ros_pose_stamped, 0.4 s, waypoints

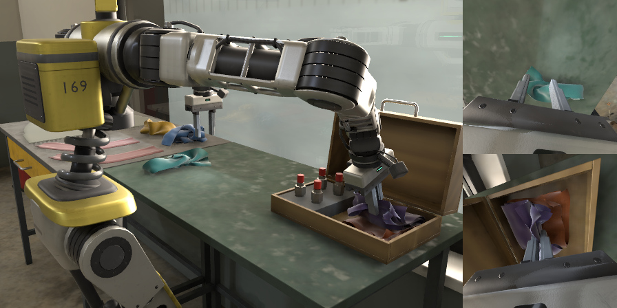R 445 -395 827, 34 0 -94, -94 0 -34, 5. L 436 232 882, 0 0 -100, -100 7 0, 40. Base. Camera -343 -896 1207, 59 76 -28, 78 -62 -1
right_pose: {position: {x: 0.4448, y: -0.3945, z: 0.8267}, orientation: {x: -0.695, y: 0.698, z: -0.121, w: 0.121}}
right_gripper: {position: 0.0048}
left_pose: {position: {x: 0.4357, y: 0.2317, z: 0.8821}, orientation: {x: 0.680, y: -0.733, z: 0.002, w: 0.001}}
left_gripper: {position: 0.0400}
base: {forward: 0.0000, left: 0.0000, turn_left: 0.000}

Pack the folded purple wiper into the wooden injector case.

right_pose: {position: {x: 0.4232, y: -0.3951, z: 0.8077}, orientation: {x: -0.695, y: 0.699, z: -0.121, w: 0.121}}
right_gripper: {position: 0.0036}
base: {forward: -0.0001, left: 0.0000, turn_left: 0.000}
